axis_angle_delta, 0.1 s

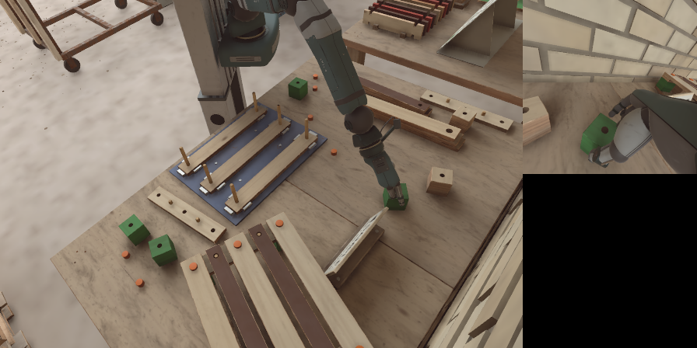R 552 -542 914, 40 8 -91, 20 -98 0, 46, tips 15 5 124, 15 88 126, 6 43 74. Base. Camera 351 -1151 1738, -18 61 -77, 98 15 -12

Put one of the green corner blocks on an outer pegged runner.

position: 0.0 0.0 -0.9; rotation: -0.88 -0.43 -0.21 0.1; gripper: 4.6; thumb: 0.0 -0.1 0.0; index: 0.0 0.0 0.0; middle: 0.0 0.0 0.0
base: 0.0 0.0 0.0
